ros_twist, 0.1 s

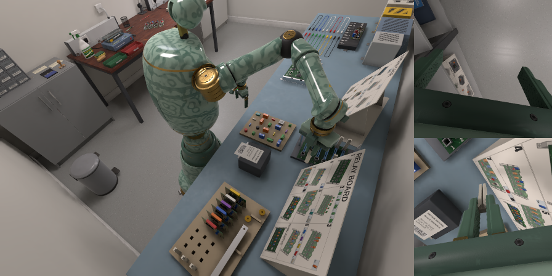R 281 -590 1029, -1 0 -100, 17 -99 0, 11. L 398 105 706, 0 0 -100, 0 100 0, 110. Base. Camera -166 -869 1697, 16 62 -77, 89 -42 -15

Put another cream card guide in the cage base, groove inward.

right_twist: {linear: {x: 0.234, y: 0.008, z: -0.032}, angular: {x: 0.00, y: 0.04, z: 0.50}}
right_gripper: {position: 0.006}
left_twist: {linear: {x: 0.000, y: 0.000, z: 0.000}, angular: {x: 0.00, y: 0.00, z: 0.00}}
left_gripper: {position: 0.110}
cmd_vel: {linear: {x: 0.000, y: 0.000}, angular: {z: 0.00}}
